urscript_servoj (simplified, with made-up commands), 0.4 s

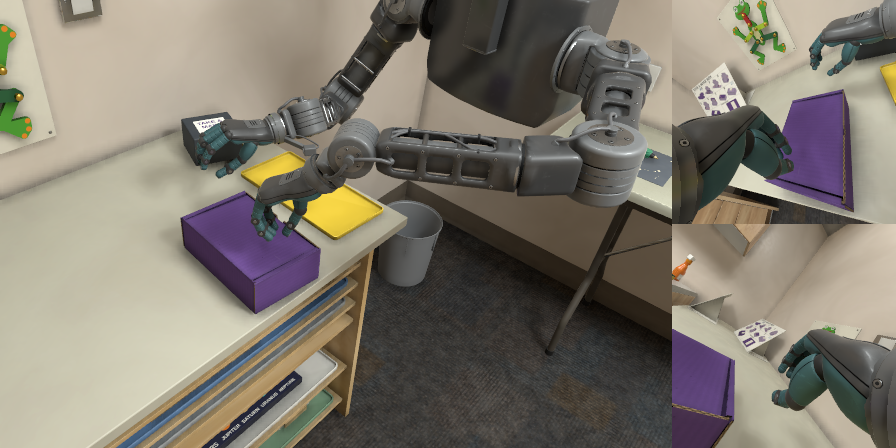R joints 8 26 -24 120 -35 -61 56, 591 -245 939, 65 -22 -73, 70 -20 68, 28, tips 15 26 124, 21 69 125, 4 69 125, -13 69 122. L joints 88 29 -94 85 85 -45 5, 618 8 957, 3 -5 -100, -61 79 -6, 7, tips 15 -36 124, 21 -58 125, 4 -58 125, -12 -59 122. Torso joints 317. Base. Camera 1106 613 1577, -57 -55 -61, -73 67 8
right: servoj([0.1309, 0.4575, -0.4250, 2.0873, -0.6026, -1.0679, 0.9752])
right: rq_move(180)
right: set_thumb([0.015, 0.026, 0.124])
right: set_index([0.021, 0.069, 0.125])
right: set_middle([0.004, 0.069, 0.125])
right: set_ring([-0.013, 0.069, 0.122])
left: servoj([1.5319, 0.5133, -1.6348, 1.4852, 1.4909, -0.7829, 0.0853])
left: rq_move(235)
left: set_thumb([0.015, -0.036, 0.124])
left: set_index([0.021, -0.058, 0.125])
left: set_middle([0.004, -0.058, 0.125])
left: set_ring([-0.012, -0.059, 0.122])
set_torso([0.317])
set_base([0.000, 0.000, 0.0000])

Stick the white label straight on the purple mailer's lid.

right: servoj([0.1277, 0.2679, -0.4784, 2.0090, -1.0585, -1.3943, 1.1031])
right: set_thumb([0.015, 0.025, 0.124])
left: servoj([1.5393, 0.5167, -1.6472, 1.4705, 1.5477, -0.7695, 0.0129])
left: rq_move(234)
left: set_thumb([0.015, -0.035, 0.125])
left: set_ring([-0.013, -0.059, 0.122])
set_base([0.000, 0.000, -0.0002])
